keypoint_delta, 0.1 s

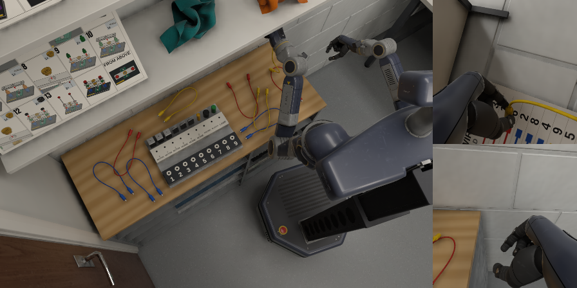R 497 1306 855, -51 85 -12, -22 0 97, 11, tips 15 28 124, 15 65 125, 6 43 74, -10 40 66, -21 39 60. L 159 1087 839, -70 48 53, -13 64 -76, 2, tips 15 -35 124, 16 -60 126, 7 -45 63, -10 -43 56, -22 -42 51. Base. Camera 1444, 1 95 32, 100 -1 0

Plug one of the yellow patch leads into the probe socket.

R457518500486491494485490503t500500500i499500500m500500500r500500500l500500500 L499486499501496505500501498t501490497i501510497m500500500r500501499l500500500 B500500500
